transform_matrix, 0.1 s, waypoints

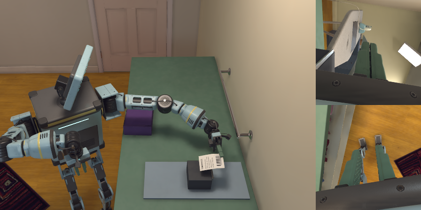R 406 -56 217, 6 1 -100, 5 -100 0, 24. L 636 638 182, 93 -35 -6, 3 -11 99, 0. Base. Camera 1432 -166 1435, -68 36 -64, 47 88 -1
right matrix: 0.997 0.053 0.059 0.406 0.053 -0.999 0.007 -0.056 0.060 -0.004 -0.998 0.217; gripper: 0.024
left matrix: 0.354 0.025 0.935 0.636 0.930 -0.112 -0.349 0.638 0.096 0.993 -0.063 0.182; gripper: 0.000
base: 0.000 0.000 0.000

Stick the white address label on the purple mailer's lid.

right matrix: 0.997 0.056 0.061 0.406 0.057 -0.998 0.000 -0.057 0.061 0.003 -0.998 0.217
left matrix: 0.353 0.024 0.935 0.637 0.931 -0.113 -0.348 0.637 0.097 0.993 -0.062 0.182
